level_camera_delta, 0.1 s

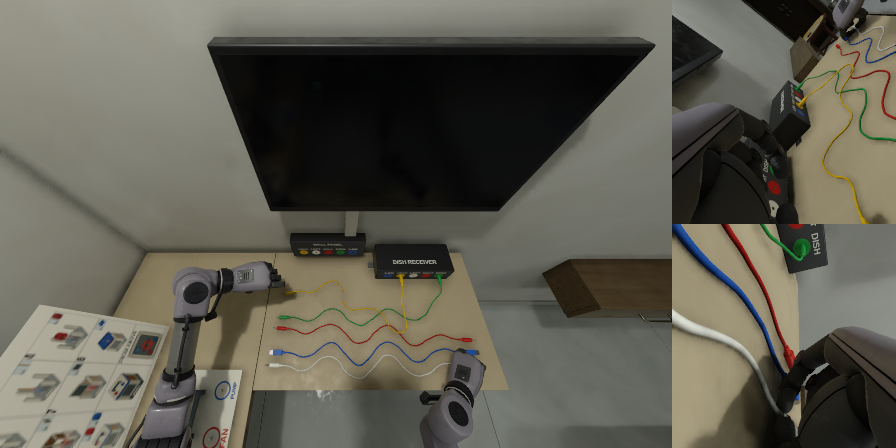R 403 806 34, 67 74 0, 22 -20 95, 0, tips 16 38 108, 22 55 109, 5 44 70, -11 40 62, -27 38 56. L -190 666 244, 27 91 31, -95 30 -8, 10, tips 16 -29 108, 22 -64 109, 5 -43 74, -11 -40 66, -27 -38 59. Base. Head 0 55. Camera 809, 0 82 57, 100 0 0

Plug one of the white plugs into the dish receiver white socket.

R500502498499500500500t501502499i500496499m500500496r500500497l500500498 L500500499500500500501t500500500i500500500m500500500r500500500l500500500 B500500500
